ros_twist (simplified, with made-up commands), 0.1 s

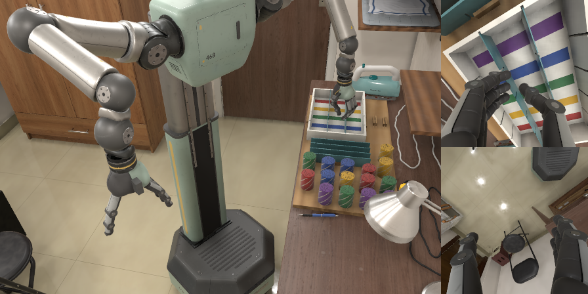R 420 -523 1188, 0 0 -100, 0 100 0, 126, tips 0 -75 145, 23 74 147, 0 74 147, -23 74 147. L 233 563 860, 7 1 -100, -99 -11 -7, 14, tips 0 17 145, 23 -15 147, 0 -15 147, -23 -15 147. Base. Camera 1081 -757 1880, -63 47 -61, 64 76 -7

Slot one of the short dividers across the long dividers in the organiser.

right_twist: {linear: {x: 0.000, y: 0.000, z: 0.000}, angular: {x: 0.00, y: 0.00, z: 0.00}}
right_gripper: {position: 0.126}
right_thumb: {thumb_x: 0.000, thumb_y: 0.000, thumb_z: 0.000}
right_index: {index_x: 0.000, index_y: 0.000, index_z: 0.000}
right_middle: {middle_x: 0.000, middle_y: 0.000, middle_z: 0.000}
right_ring: {ring_x: 0.000, ring_y: 0.000, ring_z: 0.000}
left_twist: {linear: {x: 0.039, y: -0.091, z: -0.001}, angular: {x: -0.03, y: -0.06, z: -0.69}}
left_gripper: {position: 0.015}
left_thumb: {thumb_x: 0.000, thumb_y: 0.000, thumb_z: 0.000}
left_index: {index_x: 0.000, index_y: 0.000, index_z: 0.000}
left_middle: {middle_x: 0.000, middle_y: 0.000, middle_z: 0.000}
left_ring: {ring_x: 0.000, ring_y: 0.000, ring_z: 0.000}
cmd_vel: {linear: {x: 0.000, y: 0.000}, angular: {z: 0.00}}
